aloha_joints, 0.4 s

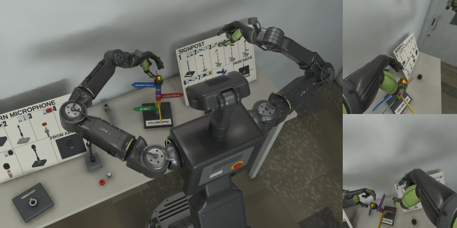R joints 92 79 -40 133 -89 79 -79, 381 -222 498, 33 70 -64, 90 -43 0, 26, tips 15 18 124, 15 76 126, 6 43 74, -10 40 66, -21 39 60. L joints 100 40 -96 94 133 -47 8, 462 10 323, -46 -47 -76, -71 70 -1, 44, tips 14 -17 124, 25 -76 126, 6 -77 126, -10 -41 64, -22 -39 58. Torso joints 457. Base. Camera -491 480 1590, 48 -28 -83, -44 -90 5
[1.751, 0.698, -1.683, 1.642, 2.326, -0.815, 0.148, 0.46, 0.014, -0.017, 0.124, 0.025, -0.076, 0.126, 0.006, -0.077, 0.126, -0.010, -0.041, 0.064, -0.022, -0.039, 0.058, 1.607, 1.383, -0.703, 2.313, -1.547, 1.376, -1.384, 0.27, 0.015, 0.018, 0.124, 0.015, 0.076, 0.126, 0.006, 0.043, 0.074, -0.010, 0.040, 0.066, -0.021, 0.039, 0.060, 0.457, 0.000, 0.000, 0.000]

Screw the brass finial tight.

[1.841, 0.776, -1.786, 1.809, 2.193, -0.635, 0.416, 0.44, 0.014, -0.017, 0.124, 0.024, -0.076, 0.125, 0.006, -0.075, 0.126, -0.010, -0.041, 0.066, -0.021, -0.039, 0.059, 1.606, 1.383, -0.703, 2.312, -1.548, 1.376, -1.384, 0.27, 0.015, 0.018, 0.124, 0.015, 0.076, 0.126, 0.006, 0.043, 0.074, -0.010, 0.040, 0.066, -0.021, 0.039, 0.060, 0.457, 0.000, 0.000, 0.000]
